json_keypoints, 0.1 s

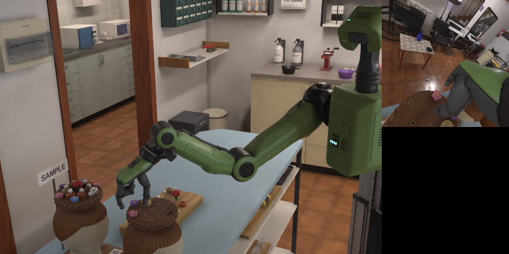R 726 -156 1087, 3 0 -100, 100 -1 3, 35, tips 15 10 124, 15 78 125, 6 43 69, -10 40 63. Base. Camera 979 1012 1734, -33 -88 -33, -93 36 -3
{"arm": {"points": [722.4, -156.4, 1206.6, 698.0, -155.8, 1085.9, 753.2, -156.3, 1087.4], "thumb": [15.2, 10.0, 124.0], "index": [15.0, 77.6, 125.4], "middle": [6.1, 42.8, 69.3], "ring": [-9.9, 40.3, 62.7]}, "base": [0.0, 0.0, 0.000]}

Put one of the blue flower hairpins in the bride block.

{"arm": {"points": [704.1, -204.6, 1225.1, 681.6, -198.3, 1104.7, 731.5, -206.0, 1105.6], "thumb": [15.1, 15.6, 124.1], "index": [15.3, 77.7, 125.2], "middle": [6.1, 43.5, 73.6], "ring": [-9.9, 40.4, 65.7]}}
